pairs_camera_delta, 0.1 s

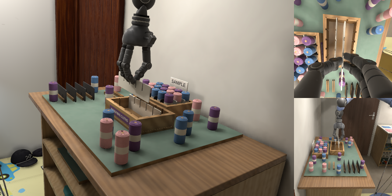R -48 -73 873, -14 95 28, -82 4 -56, 0, tips 0 -11 176, 15 9 178, -15 9 178. Base. Camera 339, 8 -96 -28

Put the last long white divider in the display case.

position x=+8 y=+16 z=-24 rotation rx=-0.3 ry=-0.1 rz=+0.3 grip=+1 thumb thumb_x=+0 thumb_y=+18 thumb_z=-9 index index_x=+0 index_y=-17 index_z=-8 middle middle_x=+0 middle_y=-15 middle_z=-7 | base forward=+0 left=+0 turn_left=+0.0
